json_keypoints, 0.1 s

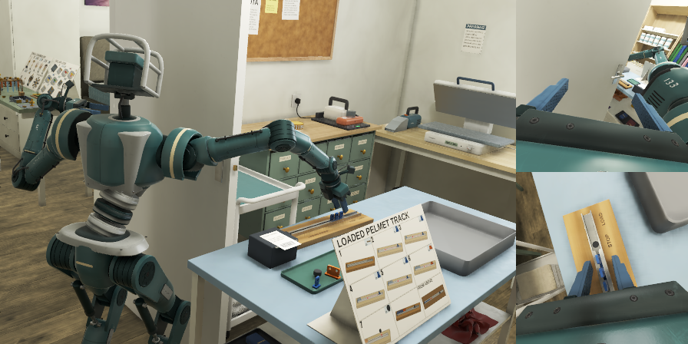R 437 -676 82, 43 -28 -86, -55 -83 0, 34. L 273 268 337, 36 -93 -7, -93 -36 3, 110. Base. Camera -1401 -961 796, 90 31 -31, 35 -93 8
{"right": {"points": [385.3, -642.4, 185.0, 451.5, -653.5, 81.9, 421.6, -698.6, 81.8]}, "left": {"points": [229.5, 379.1, 345.6, 212.3, 243.9, 339.2, 333.3, 291.2, 335.3]}, "base": [0.0, 0.0, 0.000]}

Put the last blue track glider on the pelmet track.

{"right": {"points": [364.7, -638.6, 191.3, 427.0, -660.8, 87.6, 389.8, -700.1, 87.8]}, "left": {"points": [229.5, 379.3, 345.5, 212.4, 244.0, 339.1, 333.4, 291.4, 335.1]}, "base": [-0.2, -0.1, 0.000]}
